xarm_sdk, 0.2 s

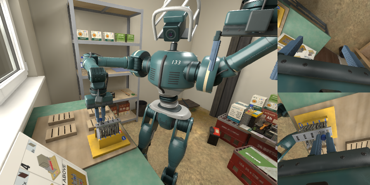R 454 -139 1019, 0 0 -100, 92 -39 0, 13. L 372 309 1306, 0 0 -100, 0 100 0, 110. Base. Camera 755 288 1350, -76 -54 -36, -59 80 5
right.set_servo_cartesian([453.9, -139.1, 1018.7, 180.0, -0.1, 67.1])
right.set_gripper_position(104)
left.set_servo_cartesian([372.2, 308.9, 1306.1, 180.0, 0.0, -179.9])
left.set_gripper_position(850)
base.move(0.0, 0.0, 0.0)

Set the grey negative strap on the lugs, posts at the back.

right.set_servo_cartesian([453.8, -138.6, 1010.0, 180.1, -0.1, 67.1])
right.set_gripper_position(0)
left.set_servo_cartesian([372.0, 309.0, 1306.2, 180.0, 0.0, -179.9])
base.move(-0.2, -0.1, 0.0)
